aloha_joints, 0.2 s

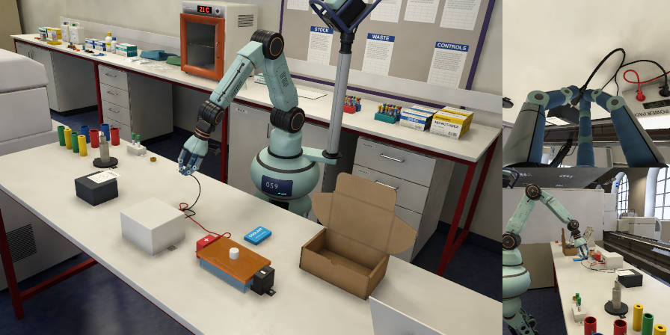R joints 27 18 115 -22 24 -19, 436 -280 1022, 22 -32 -92, 96 22 15, 5, tips 0 -21 145, 4 1 146, -6 1 147. Torso joints 306. Base. Camera 1723 378 1697, -87 -27 -41, -32 95 5
[0.474, 0.318, 1.999, -0.384, 0.415, -0.329, 0.03, 0.000, -0.021, 0.145, 0.004, 0.001, 0.146, -0.006, 0.001, 0.147, 0.306, 0.000, 0.000, 0.000]

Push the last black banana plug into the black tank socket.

[0.472, 0.319, 1.997, -0.386, 0.417, -0.325, 0.14, 0.000, -0.002, 0.136, -0.023, -0.013, 0.125, 0.022, -0.013, 0.124, 0.306, 0.003, 0.005, 0.000]
